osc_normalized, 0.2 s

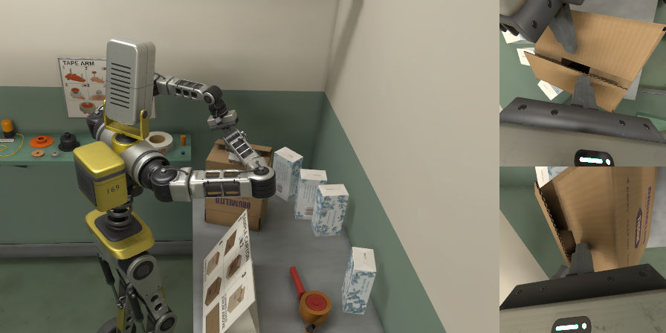R 480 -75 342, 54 40 -74, -59 -45 -67, 0. L 489 -4 368, 26 -32 -91, -55 73 -41, 0. Base. Camera -600 -1294 1400, 56 61 -56, 76 -65 7

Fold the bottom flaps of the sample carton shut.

[0.000, 0.000, 0.000, 0.000, 0.000, 0.000, 1.00, -0.032, -0.024, -0.081, 0.000, 0.000, 0.000, 1.00, 0.000, 0.000, 0.000]
